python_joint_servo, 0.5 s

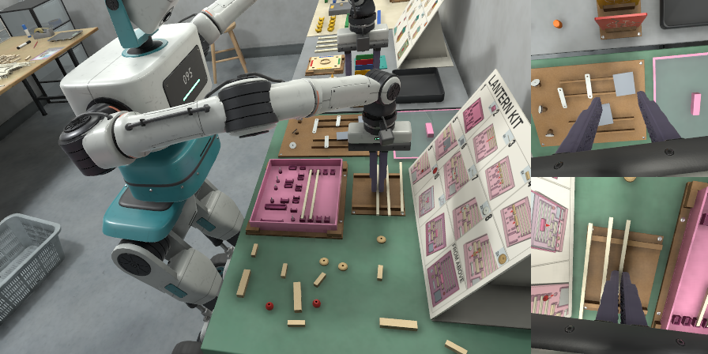R joints 101 -2 -121 54 -62 73 -42, 560 -9 22, 0 0 -100, -100 0 0, 5. L joints 122 44 -125 85 -67 81 -53, 516 305 123, 0 0 -100, 100 8 0, 58. Torso joints 271. Base. Camera 548 -725 647, -27 74 -62, 96 22 -16
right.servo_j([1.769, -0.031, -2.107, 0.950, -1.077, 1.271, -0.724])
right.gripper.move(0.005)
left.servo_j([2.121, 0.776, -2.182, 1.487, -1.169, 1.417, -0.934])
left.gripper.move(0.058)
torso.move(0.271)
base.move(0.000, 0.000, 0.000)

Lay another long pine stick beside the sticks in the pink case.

right.servo_j([1.825, 0.000, -2.091, 1.028, -1.069, 1.286, -0.688])
right.gripper.move(0.000)
left.servo_j([2.122, 0.777, -2.182, 1.488, -1.169, 1.417, -0.933])
